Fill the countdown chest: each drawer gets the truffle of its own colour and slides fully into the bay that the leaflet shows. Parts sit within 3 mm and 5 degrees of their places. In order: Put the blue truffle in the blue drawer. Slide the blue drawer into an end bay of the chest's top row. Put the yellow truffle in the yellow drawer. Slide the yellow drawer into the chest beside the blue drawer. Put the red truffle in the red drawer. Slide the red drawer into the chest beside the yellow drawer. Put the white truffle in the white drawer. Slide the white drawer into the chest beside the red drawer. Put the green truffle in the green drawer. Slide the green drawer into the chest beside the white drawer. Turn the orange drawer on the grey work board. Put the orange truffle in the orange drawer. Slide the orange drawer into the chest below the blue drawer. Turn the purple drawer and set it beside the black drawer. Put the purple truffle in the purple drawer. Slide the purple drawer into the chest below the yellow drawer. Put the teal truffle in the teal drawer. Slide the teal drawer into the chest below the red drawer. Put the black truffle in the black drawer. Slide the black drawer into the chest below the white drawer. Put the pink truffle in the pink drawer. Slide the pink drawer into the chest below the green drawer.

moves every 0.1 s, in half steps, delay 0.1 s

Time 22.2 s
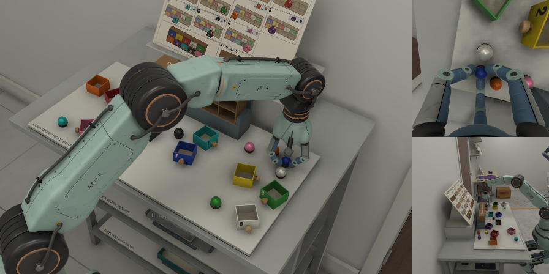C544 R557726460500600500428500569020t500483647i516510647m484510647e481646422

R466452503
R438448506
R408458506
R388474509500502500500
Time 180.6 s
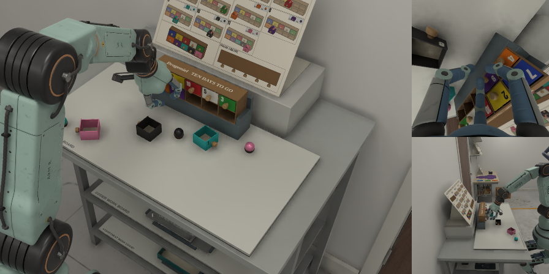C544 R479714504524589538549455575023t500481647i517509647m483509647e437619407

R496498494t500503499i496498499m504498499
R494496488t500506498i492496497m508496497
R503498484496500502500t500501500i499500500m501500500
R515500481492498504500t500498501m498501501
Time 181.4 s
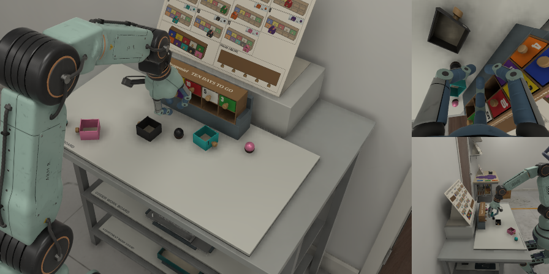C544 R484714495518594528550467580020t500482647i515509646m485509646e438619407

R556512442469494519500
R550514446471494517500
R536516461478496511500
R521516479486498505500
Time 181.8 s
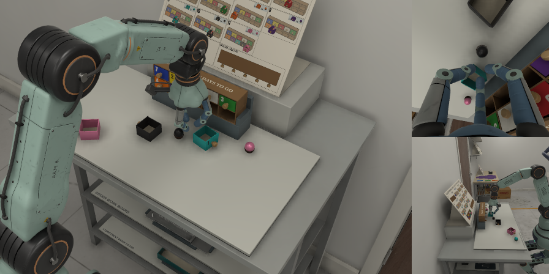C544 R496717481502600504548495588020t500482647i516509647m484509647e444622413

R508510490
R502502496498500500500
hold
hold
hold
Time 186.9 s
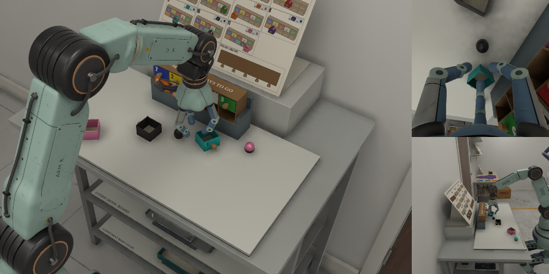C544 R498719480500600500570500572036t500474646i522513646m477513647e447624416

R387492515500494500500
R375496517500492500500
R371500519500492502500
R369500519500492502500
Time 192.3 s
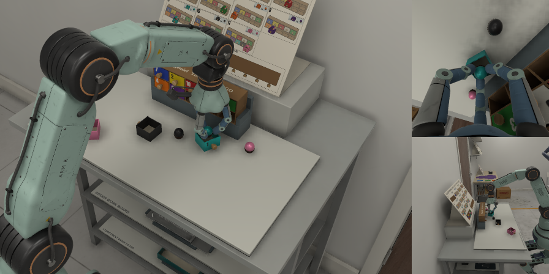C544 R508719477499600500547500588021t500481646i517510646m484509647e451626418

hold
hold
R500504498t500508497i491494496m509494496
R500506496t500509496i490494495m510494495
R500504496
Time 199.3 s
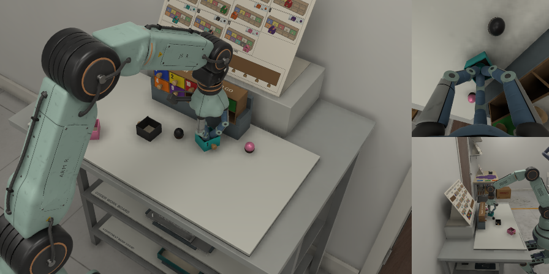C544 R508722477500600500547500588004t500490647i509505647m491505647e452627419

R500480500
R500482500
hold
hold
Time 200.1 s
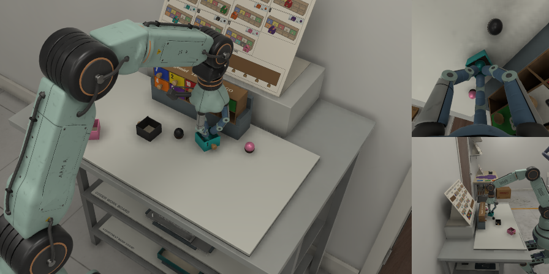C544 R507718477500600500547500588008t500488647i510506647m490506647e451626418

R506494490510474504500
R511494482518452507500
R515492475526432507500
R519494471532422505500
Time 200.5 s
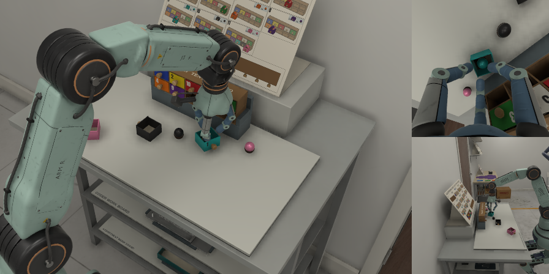C544 R509716474494599510522492597032t500476647i521512647m479512647e450625415

R519498469534420501500
R519508471536424497500
R517518475534432495500
R513528482524454495500
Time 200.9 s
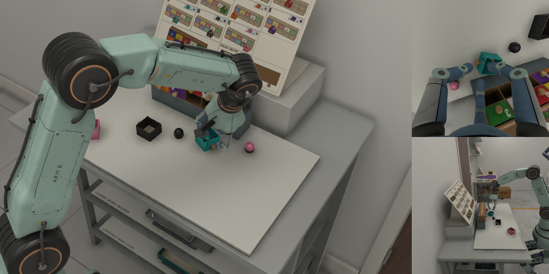C544 R512716469483595527472469591033t500476647i521512647m479512647e453625412

R506532490512476496500
R500522496504490498500
hold
hold
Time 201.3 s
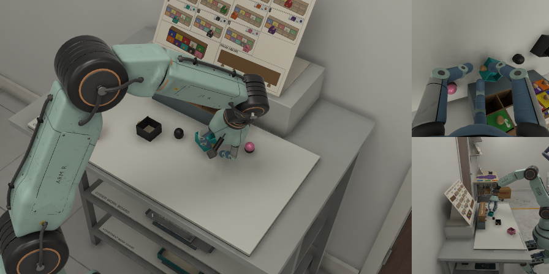C544 R514722467478591535452459577033t500476647i521512647m479512647e457626412

hold
hold
R496512504t500506500i495497500m505497500
R494524508
R494524508t500506500i495497500m505497500
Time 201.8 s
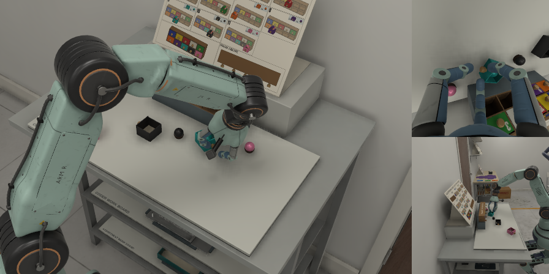C544 R513723468479591534452459578028t500479647i520511647m481511647e457626412

R496516504t500506500i495497500m505497500
R498508504t500506500i495497500m505497500
R500504504t500506500i495497500m505497500
Rt500505500i494497500m505497500
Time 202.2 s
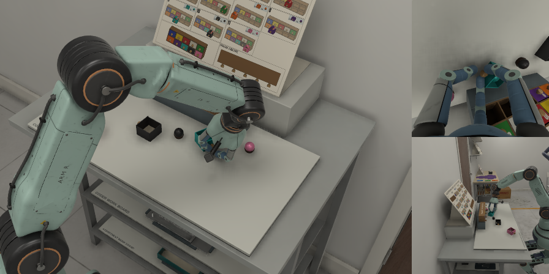C544 R513726469478591534452459578014t500486647i514508647m487507647e458627413

R500502500t500506500i499500499m501500499
Rt500506500
Rt500506500
Rt500502498i492496497m507496497
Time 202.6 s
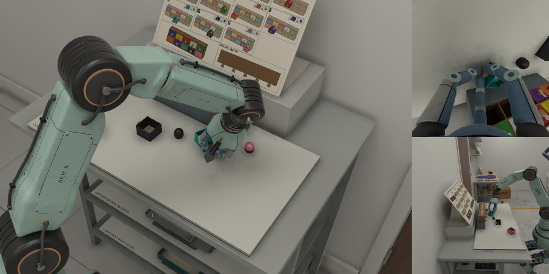C544 R513727469478591534452459578009t500493647i514507647m487507647e458627413

Rt500503496i488493495m512494495
Rt500505495i485492493m514492493
R500500500m514494493
Rt500504498
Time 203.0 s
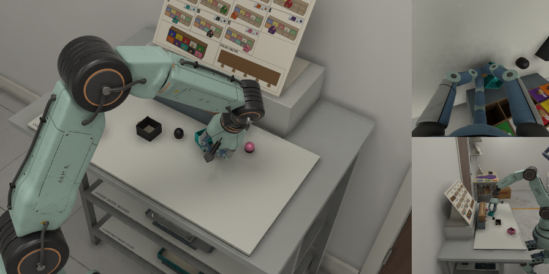C544 R513727469478591534452459578005t500495645i513505647m488505647e458627413

Ri486495493
R500500500
R500496500
R500490500
R498476500500502500500
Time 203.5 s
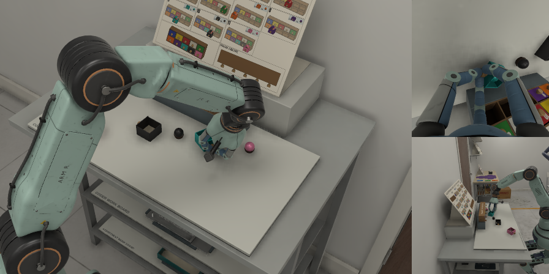C544 R513726469478591534452459578004t500495645i512505647m488504646e458627413

R492462502500508500500
R476452509502526500500
R455450516502546500500t500503498
R439464522502562502500
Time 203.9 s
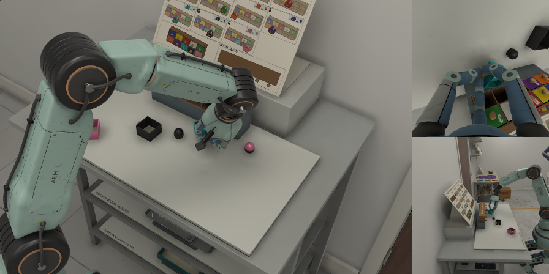C544 R510719470482591537459459582004t500495645i512505647m488504646e452624411

R431480525504574502500
R431490527504576500500m514496493
R431494527504574500500
R443498530504566502500t500503499
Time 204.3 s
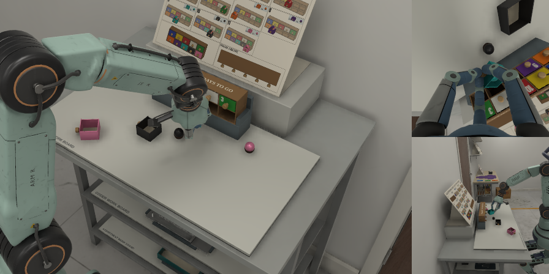C544 R495714476506591542512458590004t500495645i512505647m488504646e434617401

R455498530504556502500i485496493
R467498533502548500500
R483498535502534500500m515496493
R499498530502520502500
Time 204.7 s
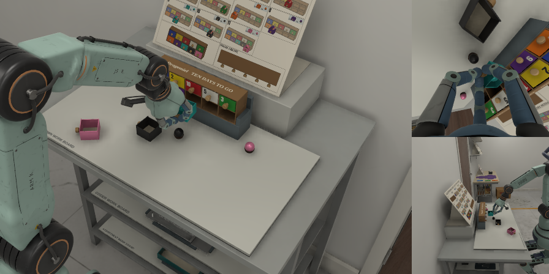C544 R486713482523590537545456578004t500494645i512505647m488504646e430616394

R503500516
R500500504502502500500
hold
Ri485495492
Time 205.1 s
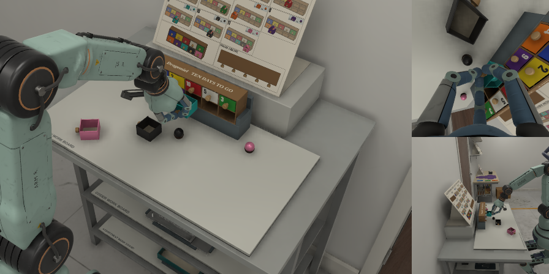C544 R486713485525590537550456574004t500494645i512505647m488504647e432616396

hold
hold
R508500504496500502500m515496492
R514500513494498502500
R515500519
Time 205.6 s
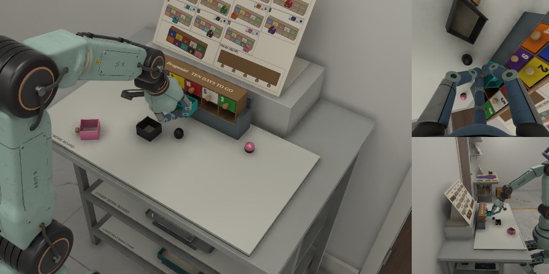C544 R487713485524590537550456574004t500494645i512504647m488504647e432616397

R515500523498500500500
R517500525
R519500527
R515502521i484495492
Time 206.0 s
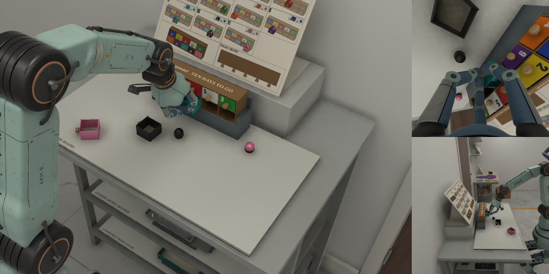C544 R490713490523591534550459576004t500494645i512504647m488504647e435618402

R509502514
R506500508
hold
R500500500
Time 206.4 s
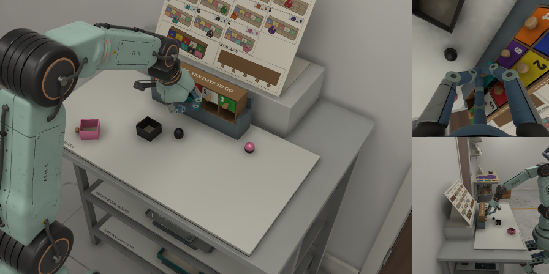C544 R493713494523591534550459576004t500494645i512504647m488504647e437619405

hold
Rt500502499i488496494m512497494
Rt500501499i496499498m504499498
Rt500499500i501501500m499501500
Rt500497500i503502500m497502500
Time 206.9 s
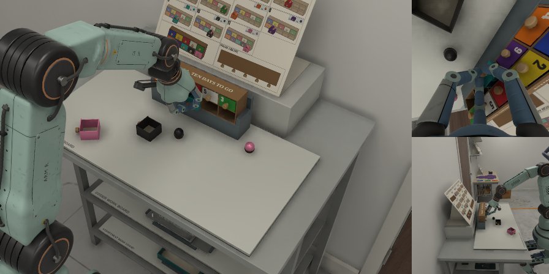C544 R493713494524591534550458576005t500494645i513504647m488504647e437619405

Rt500495500i504502500m496502500
Rt500489501i506505500m494505500
Rt500490501i502504500m497504500
hold
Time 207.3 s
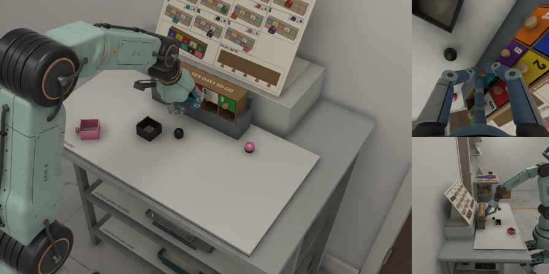C544 R493713494524591534550458576016t500488645i517507647m484507647e437619405

R500500498t500497501m501501500
R494500492
R489500486
R482502489504500498500
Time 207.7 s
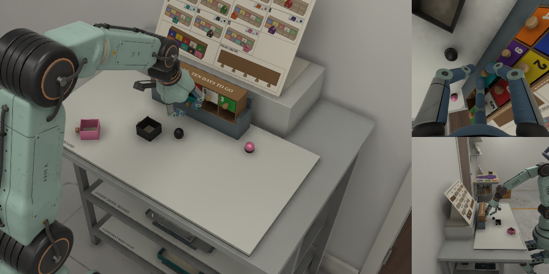C544 R493713494524591534550458576023t500481646i518510647m483510647e437618405

R478504497506500496500
R482504505506500496500
R488504512506500496500
R499502516504500496500
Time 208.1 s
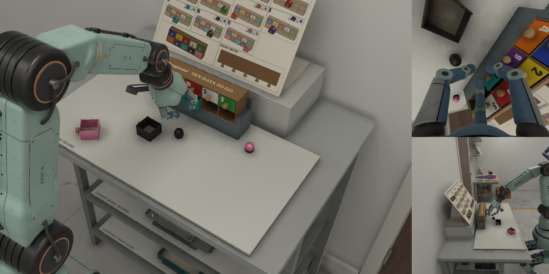C544 R489714492526589538549455574023t500481647i518510647m483510647e435617401

R507502516
R509500514
R506500508
R502500502
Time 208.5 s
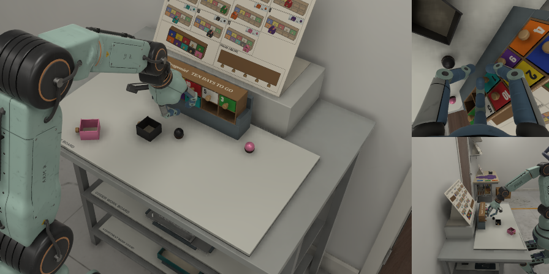C544 R489714496527588539548452574023t500481647i518510647m483510647e436618403

hold
hold
R496498494t500494500i504502500m495503500
R492496488500500502500t500493500i505503500m494504500
R495498486496504506500t500494500
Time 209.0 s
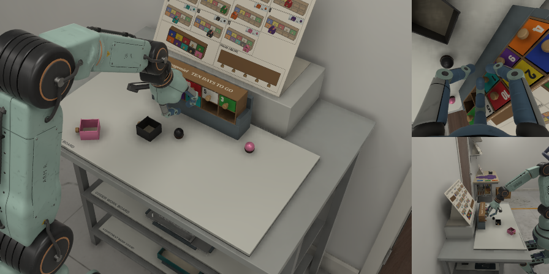C544 R489714496527588539548452573025t500480647i518510647m483510647e436618403

R499502486489510514500
R501508478479520525500
R503510470471528533500
R503516468465532535500
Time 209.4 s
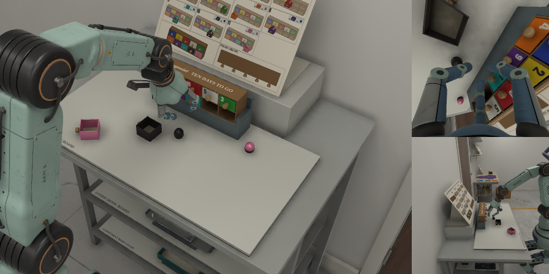C544 R488714492522592533556461573036t500474647i522513647m478513647e437618405

R503522468463530533500
R501522476473522523500
R501520484483514513500
R500512492
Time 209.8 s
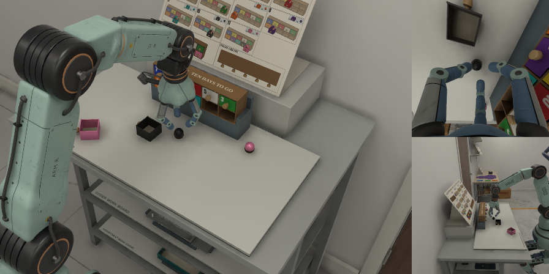C544 R488719484502600504578496563036t500474647i522513647m477513647e443622414

hold
R500500500498500500500
hold
hold
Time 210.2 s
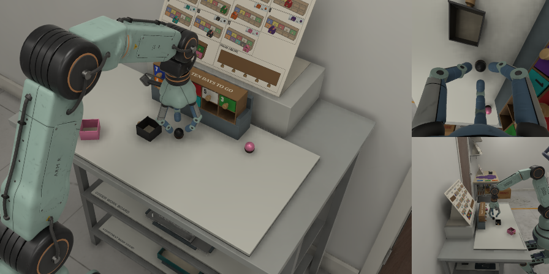C544 R488720483500600500579500561036t500474647i522513647m477513647e445623416

hold
R500518502t500506500i495497500m504497500
R500534502
R500530500t500506500i495497500m505497500
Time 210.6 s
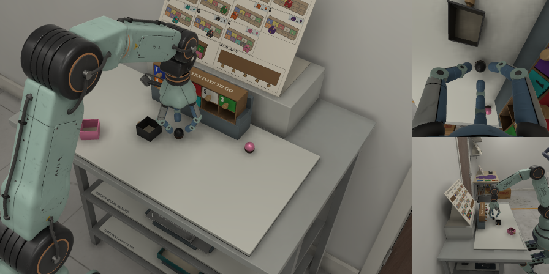C544 R488720483500600500579500561036t500474647i522513647m477513647e445624417

R500516500t500506500i494497500m505497500
R500506500t500506500i494497500m505497500
Rt500501500i499499500m502499500
Rt500504498i495497497m505497498
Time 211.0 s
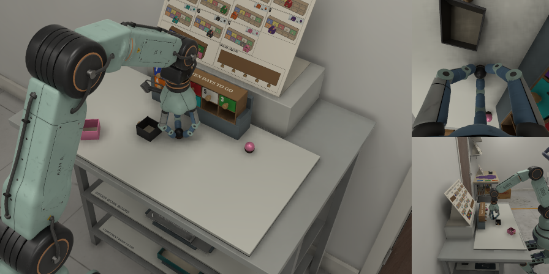C544 R488726483500600500579500561022t500482647i516509648m483510647e446624418

Rt500507496i491494494m509495495
Rt500510495i487493493m512493493
Ri488493494
Ri489494495m510494495
Rt500505498i493496497m506496497
R500498500
R500486500
R496470500500502500500m507496497
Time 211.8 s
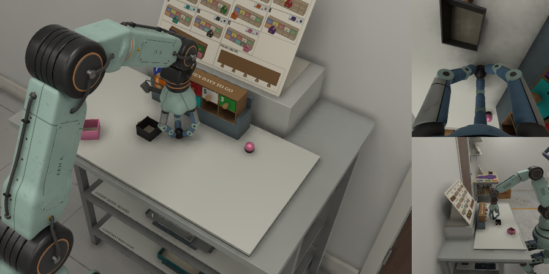C544 R488726483500600500579500561020t500483647i515509647m484510646e446624418

R486454501500506500500
R474446503500510500500
R456458506500514500500
R442478510500520500500
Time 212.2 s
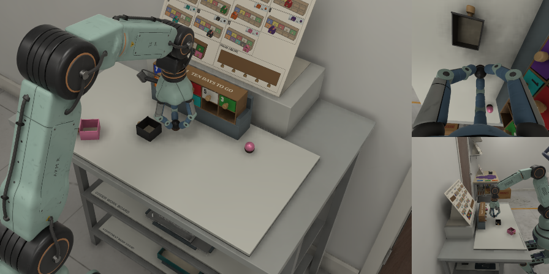C544 R485717483500600500582500557019t500483646i515508647m484509646e443622414

R432498509500524500500
R432512509500522502500i494497497
R454522506500516502500
R478526503t500504498
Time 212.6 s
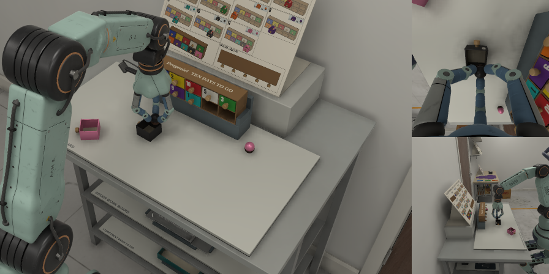C544 R473715485501600500589499545018t500483646i515508647m484509646e439620411

R492518500m506496497
hold
R500500500502500500500
hold
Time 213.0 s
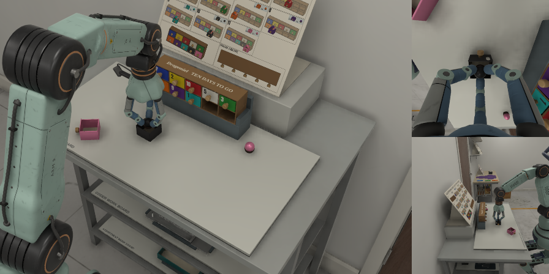C544 R468719486500600500591500541018t500483646i514508646m484509646e439621412

hold
R500506500t500504498
R500510500
R498508500
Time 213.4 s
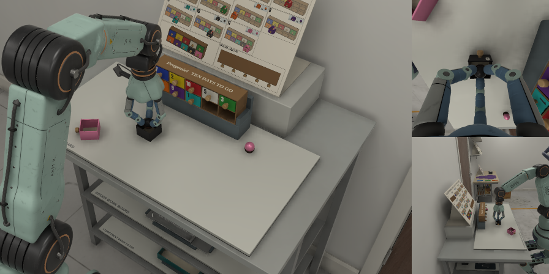C544 R468719486500600500591500541017t500484646i514508646m484508646e439621411

hold
R500500500
Rm506497497
Rt500502499i496498498m504498498
Rt500501500i499499500m501499500
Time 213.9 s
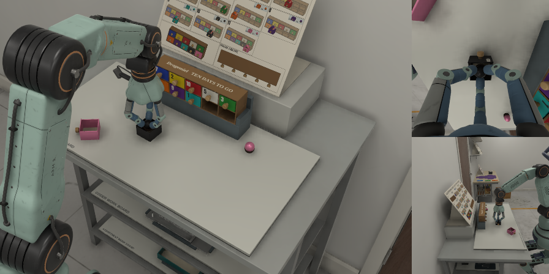C544 R468720486500600500591500541016t500484645i513508646m485508646e439621412

Rt500499500i501501500m499501500
Rt500497500i503502500m497502500
Rt500494501i506504501m495503501
Rt500494501
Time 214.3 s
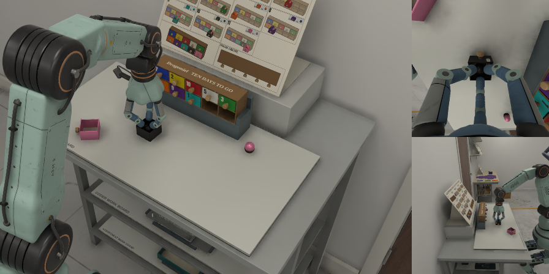C544 R468720486500600500591500541018t500483645i514508646m484509646e439621412

Ri504502501
Ri502501500
hold
hold
hold
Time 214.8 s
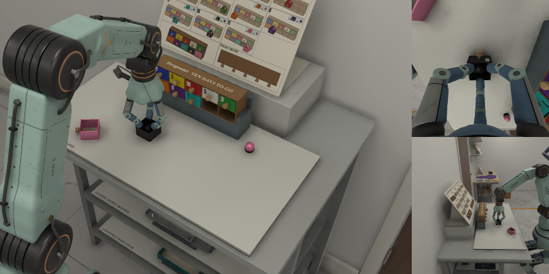C544 R468720486500600500591500541028t500478646i519511646m481511647e439621412

Rt500499500
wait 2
R500490500t500497500i502501500m498501500
R500480500498502500500
R496482502496512496500t500499500
R490490508496526492500
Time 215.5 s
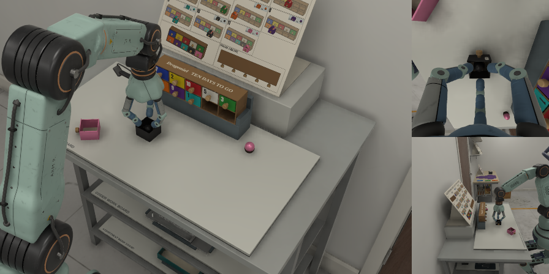C544 R468718486500600500592500540032t500475646i521512646m480512647e439621411

R481494513493548484500
R475494517489568476500
R471496521491576470500
R469498521495580464500
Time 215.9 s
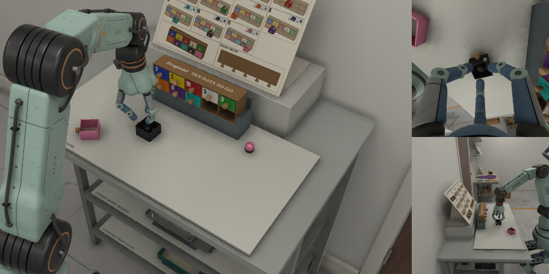C544 R465716487509599494599492515033t500476646i521512646m479512647e439621414

R471508519499576464500
R475520519501566466500
R483528513503544476500
R492532506503524486500
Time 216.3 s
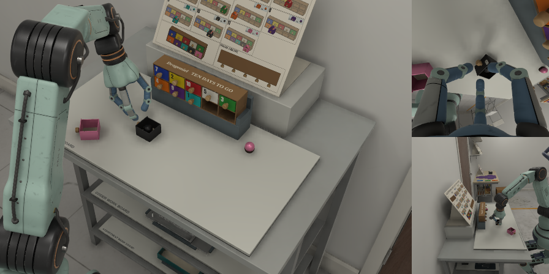C544 R459718492530593479582464456033t500476646i521512646m479512647e437625425

R498520500
hold
R500502500500500500500
hold
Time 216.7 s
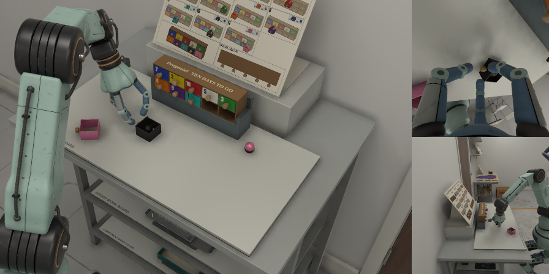C544 R458722492533591477575459447033t500476646i521512646m479512647e436627428

R500500500
hold
hold
hold
R504512494t500504500i496498500m505498500
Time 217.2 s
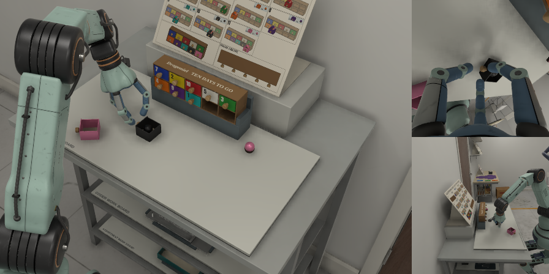C544 R458722492533591477574459447033t500476646i521512646m479512647e436627428

R510522490
R510522492t500504500i496498500m505498500
R504516496t500504500i496498500m505497500
R502510498t500504500i496498500m504497500
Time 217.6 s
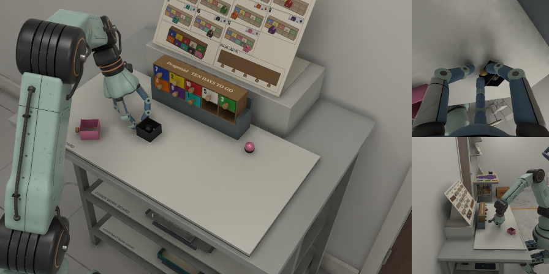C544 R460726491533591476574459447023t500480646i518510646m484510647e437627429

R502504498t500504501i496498500m504497500
Rt500503501i496498500m505497500
R502502498t500504501i496497500m505497500
Rt500505500i500500499m501500499
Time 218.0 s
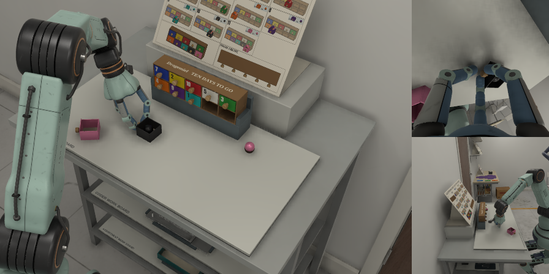C544 R460726491533591477575459447014t500486647i514508647m488507647e437627429

Rt500505500i500501500
Rt500505500m500501499
Rt500505500
Rt500502499i498499499
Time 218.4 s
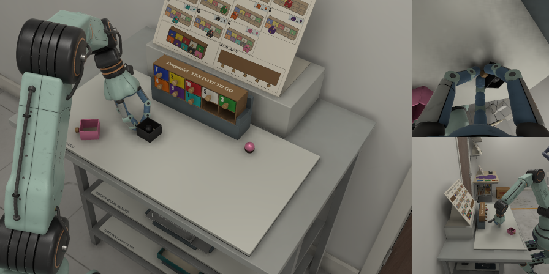C544 R460727490533591476574459447010t500492647i515508647m487507647e437627429

Rt500502498i494497497m505497498
Rt500505496i490494495m510495495
Rt500506496i488494494m512494494
hold
Rt500504498
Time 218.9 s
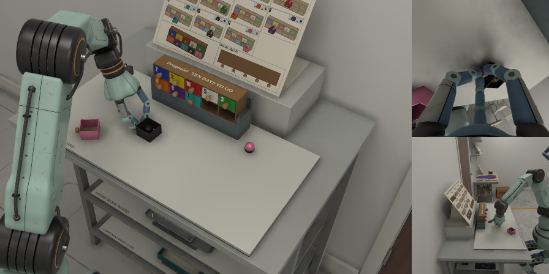C544 R460727490533591476574459447005t500496644i513506646m489505646e437627429

R500496500
R500494500
R500490500
R500480500500498500500
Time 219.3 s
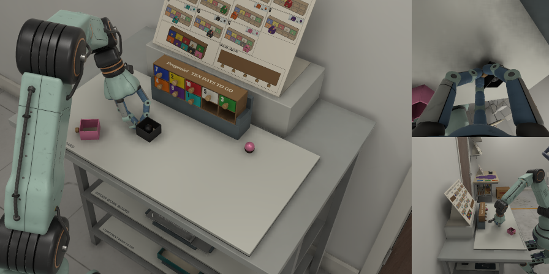C544 R460726490533591476574459447005t500495644i513506646m489505646e437627429

R504468498500494500500
R516456491500478500500
R529452481498460498500
R541462474498444498500
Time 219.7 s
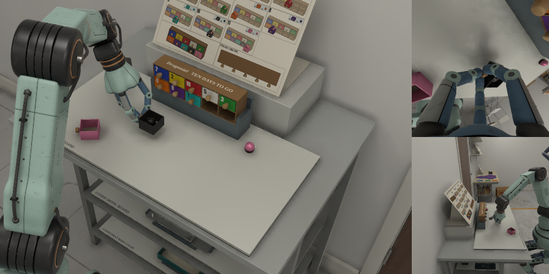C544 R463718489536591481580459456005t500495644i513506646m489505646e437625424

R549476470500432498500
R551488468500428496500
R553494468500426496500
R553498468500426498500
